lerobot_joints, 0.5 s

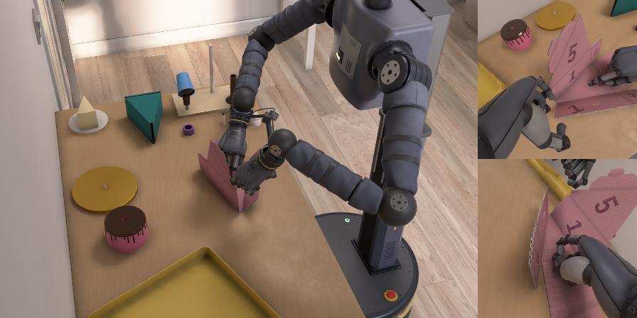R joints 35 37 -70 108 36 -36 12, 447 -2 844, 13 20 -97, 53 81 24, 0, tips 32 78 94, 29 110 121, 5 40 64, -10 37 59, -22 37 55. L joints 31 52 -39 121 59 -78 49, 438 174 955, -31 -28 -91, -95 15 28, 30, tips 16 -15 107, 16 -78 107, 6 -44 74, -10 -40 66, -22 -39 59. Torso joints 761. Base. Camera 842 1375 2167, -21 -72 -66, -96 29 0
{"right_j1.pos": 34.8, "right_j2.pos": 36.7, "right_j3.pos": -70.0, "right_j4.pos": 107.6, "right_j5.pos": 35.5, "right_j6.pos": -36.5, "right_j7.pos": 12.5, "right_grip.pos": 0, "right_thumb_x.pos": 32.5, "right_thumb_y.pos": 78.0, "right_thumb_z.pos": 94.4, "right_index_x.pos": 28.7, "right_index_y.pos": 110.4, "right_index_z.pos": 121.2, "right_middle_x.pos": 5.3, "right_middle_y.pos": 40.2, "right_middle_z.pos": 63.8, "right_ring_x.pos": -10.0, "right_ring_y.pos": 37.3, "right_ring_z.pos": 58.9, "right_little_x.pos": -22.0, "right_little_y.pos": 37.1, "right_little_z.pos": 54.8, "left_j1.pos": 31.1, "left_j2.pos": 52.4, "left_j3.pos": -39.1, "left_j4.pos": 121.3, "left_j5.pos": 59.1, "left_j6.pos": -77.6, "left_j7.pos": 49.4, "left_grip.pos": 32, "left_thumb_x.pos": 16.2, "left_thumb_y.pos": -15.4, "left_thumb_z.pos": 107.1, "left_index_x.pos": 15.9, "left_index_y.pos": -78.0, "left_index_z.pos": 107.5, "left_middle_x.pos": 6.3, "left_middle_y.pos": -43.6, "left_middle_z.pos": 74.3, "left_ring_x.pos": -10.4, "left_ring_y.pos": -39.9, "left_ring_z.pos": 66.1, "left_little_x.pos": -21.7, "left_little_y.pos": -39.2, "left_little_z.pos": 59.4, "t1.pos": 761.0, "forward.pos": 0.0, "left.pos": 0.0, "turn_left.pos": 0.0}

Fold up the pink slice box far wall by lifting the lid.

{"right_j1.pos": 35.5, "right_j2.pos": 36.6, "right_j3.pos": -69.9, "right_j4.pos": 108.4, "right_j5.pos": 35.7, "right_j6.pos": -38.8, "right_j7.pos": 13.1, "right_grip.pos": 0, "right_thumb_x.pos": 33.1, "right_thumb_y.pos": 78.4, "right_thumb_z.pos": 95.2, "right_index_x.pos": 27.7, "right_index_y.pos": 107.3, "right_index_z.pos": 122.2, "right_middle_x.pos": 5.7, "right_middle_y.pos": 40.2, "right_middle_z.pos": 64.3, "right_ring_x.pos": -10.1, "right_ring_y.pos": 37.2, "right_ring_z.pos": 58.4, "right_little_x.pos": -21.7, "right_little_y.pos": 37.1, "right_little_z.pos": 54.7, "left_j1.pos": 34.0, "left_j2.pos": 51.5, "left_j3.pos": -41.1, "left_j4.pos": 117.3, "left_j5.pos": 64.0, "left_j6.pos": -72.6, "left_j7.pos": 26.8, "left_grip.pos": 32, "left_thumb_x.pos": 16.3, "left_thumb_y.pos": -15.4, "left_thumb_z.pos": 107.0, "left_index_x.pos": 15.9, "left_index_y.pos": -77.8, "left_index_z.pos": 107.5, "left_middle_x.pos": 6.3, "left_middle_y.pos": -43.6, "left_middle_z.pos": 73.6, "left_ring_x.pos": -10.5, "left_ring_y.pos": -39.9, "left_ring_z.pos": 65.6, "left_little_x.pos": -21.1, "left_little_y.pos": -39.3, "left_little_z.pos": 59.5, "t1.pos": 760.9, "forward.pos": 0.0, "left.pos": 0.0, "turn_left.pos": 0.0}
